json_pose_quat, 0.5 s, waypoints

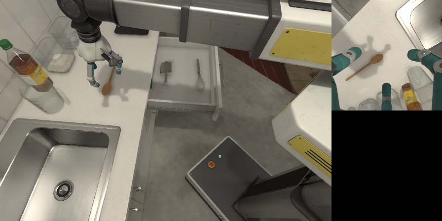R 633 426 403, 7 7 -100, 39 92 9, 83, tips 0 -55 147, 41 23 147, -41 23 147. Camera 159 527 866, 40 -32 -86, -64 -77 -1
{"arm": {"position": [0.633, 0.426, 0.403], "rotation": [0.025, 0.198, 0.979, 0.042], "gripper": 0.083, "thumb": [0.000, -0.055, 0.147], "index": [0.041, 0.023, 0.147], "middle": [-0.041, 0.023, 0.147]}}

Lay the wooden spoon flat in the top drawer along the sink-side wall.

{"arm": {"position": [0.751, 0.384, 0.404], "rotation": [0.036, 0.299, 0.951, 0.069], "gripper": 0.048, "thumb": [0.000, -0.037, 0.139], "index": [0.026, 0.015, 0.133], "middle": [-0.023, 0.013, 0.133]}}
